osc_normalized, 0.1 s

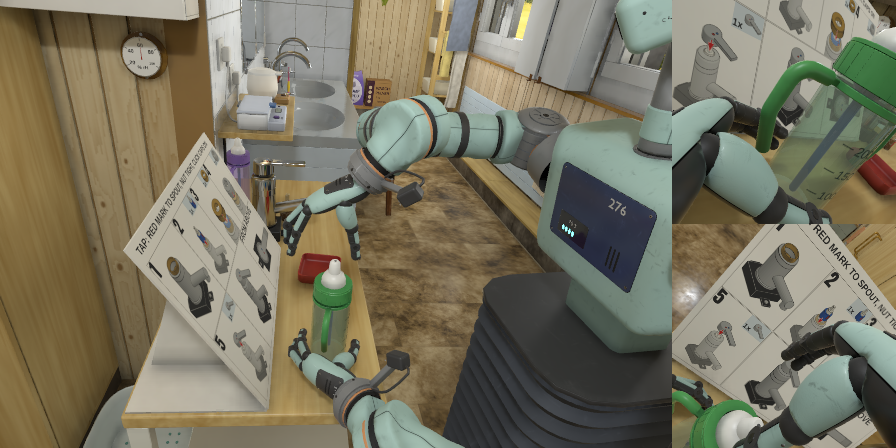R 522 -3 204, 0 0 -100, 98 -22 0, 77, tips 14 -5 105, 18 85 105, 4 84 105. L 506 8 41, -28 -93 -24, -96 29 -1, 69, tips 13 1 105, 18 -81 106, 4 -81 106. Base. Camera 609 488 521, -18 -86 -48, -98 16 7

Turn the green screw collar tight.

[0.084, 0.014, 0.051, 0.000, 0.000, 0.000, -0.90, 0.000, 0.000, 0.000, 0.000, 0.000, 0.000, 0.000, 0.000, 0.000, 0.024, 0.087, 0.021, 0.000, 0.000, 0.000, -0.69, 0.000, 0.000, 0.000, 0.000, 0.000, 0.000, 0.000, 0.000, 0.000, 0.000, 0.000, 0.000]
